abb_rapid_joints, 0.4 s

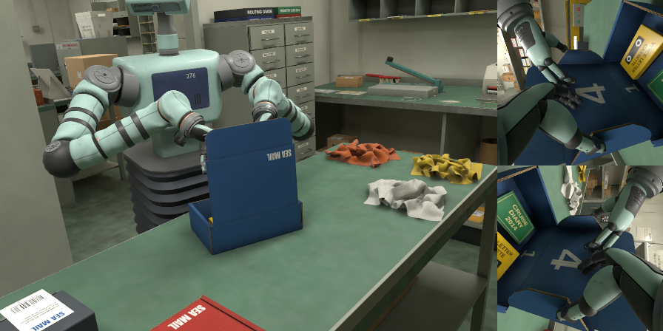R joints 50 44 -43 125 51 -87 22, 505 -96 195, 65 -24 -72, 43 90 8, 67, tips 11 -2 104, 17 77 105, 3 77 105. L joints 46 26 -32 115 56 -85 -5, 520 29 195, 69 8 -72, -20 98 -8, 68, tips 14 1 105, 18 -78 105, 2 -81 106. Torso joints 300. Base. Camera 1337 -525 510, -81 49 -32, 53 84 -7
T_ROB_R: MoveAbsJ [50.4,44.5,-42.7,124.6,51.4,-86.5,22.0], vmax, fine, tool0;
T_ROB_R: g_MoveTo 66.5;
T_ROB_R: Set_thumb [11.2,-1.8,103.9];
T_ROB_R: Set_index [17.3,77.5,105.4];
T_ROB_R: Set_middle [3.4,77.2,104.8];
T_ROB_L: MoveAbsJ [46.0,26.5,-32.1,114.9,55.8,-84.7,-5.4], vmax, fine, tool0;
T_ROB_L: g_MoveTo 67.9;
T_ROB_L: Set_thumb [14.0,1.1,104.6];
T_ROB_L: Set_index [17.9,-78.3,104.9];
T_ROB_L: Set_middle [2.2,-80.5,105.8];
Set_torso [300.2];
Set_base [0.0,0.0,0.0];

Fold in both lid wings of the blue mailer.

T_ROB_R: MoveAbsJ [46.2,53.7,-39.3,126.3,55.0,-73.4,10.5], vmax, fine, tool0;
T_ROB_R: g_MoveTo 65.5;
T_ROB_R: Set_thumb [14.4,0.3,104.7];
T_ROB_R: Set_index [17.2,77.8,105.4];
T_ROB_R: Set_middle [3.4,77.6,104.8];
T_ROB_L: MoveAbsJ [43.8,33.6,-28.7,114.6,64.5,-76.8,-17.5], vmax, fine, tool0;
T_ROB_L: g_MoveTo 63.5;
T_ROB_L: Set_thumb [14.9,-1.6,104.2];
T_ROB_L: Set_middle [3.2,-79.0,104.8];
Set_base [-0.1,0.0,0.0];
